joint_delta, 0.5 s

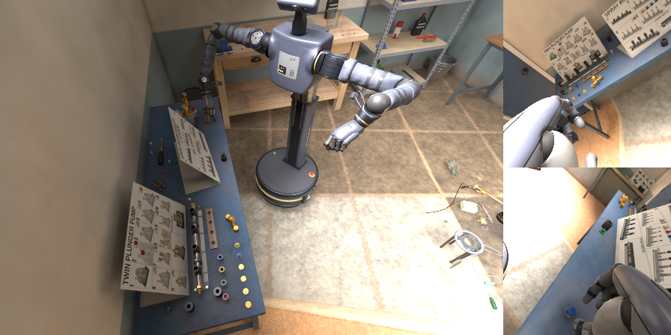R joints 38 89 -80 104 127 -27 -78, 357 -399 856, 0 0 -100, 56 83 0, 13, tips 15 27 124, 15 66 125, 6 44 74, -10 40 66, -21 39 59. L joints 110 100 -93 109 104 -71 -19, 419 461 1154, 0 0 -100, -88 48 0, 23, tips 17 -21 106, 16 -73 108, 6 -44 74, -10 -40 66, -21 -39 60. Torso joints 773. Base. Camera 1127 666 1860, -46 -44 -77, -66 75 -4

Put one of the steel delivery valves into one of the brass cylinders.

R476466489474516531466500t500500500i500500500m500500500r500500500l500500500 L500500500500500500500501t500500500i500500500m500500500r500500500l500500500 B500500500
